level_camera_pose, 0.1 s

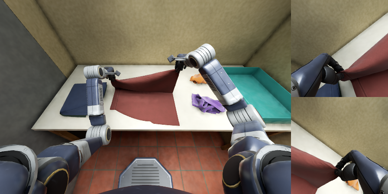R 195 371 508, 0 97 24, 1 -24 97, 0, tips 17 38 125, 21 53 126, 8 51 126, -13 47 121, -28 48 109. L -231 479 540, 1 98 21, -1 21 -98, 1, tips 14 -37 125, 22 -52 126, 5 -54 127, -12 -47 122, -28 -49 109. Base. Head 0 52. Camera 621, 0 79 62, 100 0 0
R549593377500597524501476597000t500500500i500500500m500500500r500500500l500500500 L442620385501598521499521402001t500500500i500500500m500500500r500500500l500500500 B500500500 E500500

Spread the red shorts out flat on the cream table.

R549590383500597525501475597000t503541477i497475488m496488493r500501500 L442618388500598520499520402000t506458477i496525488m500514492l500499500
